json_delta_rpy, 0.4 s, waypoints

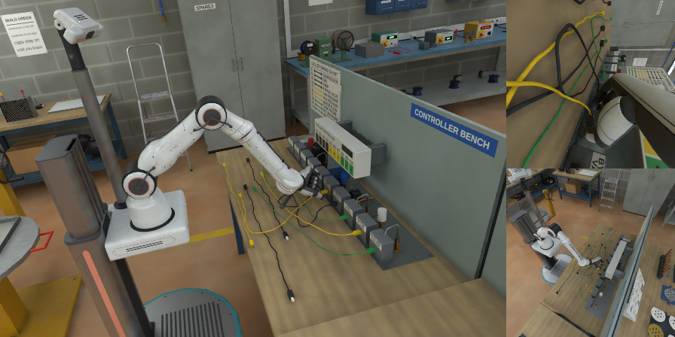R 790 95 31, 77 0 -64, 1 100 0, 5, tips 25 47 155, 25 86 156, 9 63 98, -14 59 87, -31 56 79. Base. Camera 278 -1170 912, 15 87 -47, 97 -22 -11

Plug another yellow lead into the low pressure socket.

{"arm": {"position": {"x": -1.7, "y": 0.2, "z": -0.1}, "rotation": {"roll": -0.1, "pitch": 0.2, "yaw": -0.1}, "grip": 0.02, "thumb": {"thumb_x": -1.0, "thumb_y": 3.0, "thumb_z": 0.1}, "index": {"index_x": 0.0, "index_y": -1.1, "index_z": 0.1}, "middle": {"middle_x": 0.0, "middle_y": -1.0, "middle_z": 7.5}, "ring": {"ring_x": 0.1, "ring_y": -1.1, "ring_z": 7.0}, "little": {"little_x": 0.4, "little_y": -0.4, "little_z": 5.9}}}
